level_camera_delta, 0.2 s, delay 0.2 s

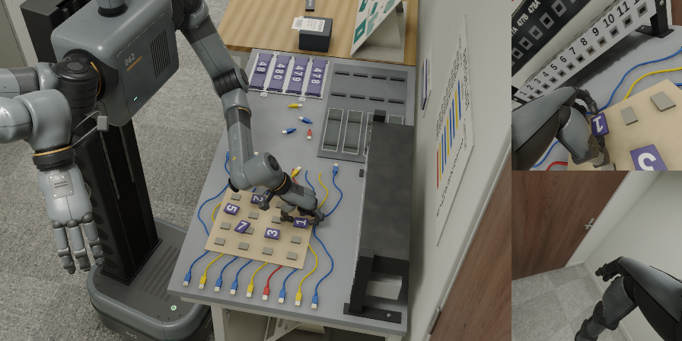R -299 814 614, -1 100 0, 31 0 -95, 96, tips 17 -13 122, 29 106 123, 6 107 125, -18 107 121. L 112 1281 1006, 1 100 1, -100 1 3, 23, tips 18 -19 108, 26 -73 109, 6 -43 75, -13 -40 66. Base. Camera 1296, -1 73 68, 100 1 0

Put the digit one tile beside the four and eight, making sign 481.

R500500500 L500501500500500501494t500496500i500505500m500500500r500500500 B500500500
